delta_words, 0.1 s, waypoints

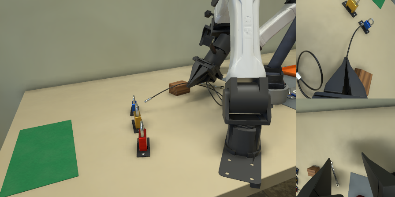R 244 158 969, -42 91 5, 75 31 58, 75. L 115 221 644, -60 75 -29, -67 -25 70, 1. Camera 280, -2 38 93, 100 6 0

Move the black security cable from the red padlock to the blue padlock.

L near 1 tipaway 0 close 1
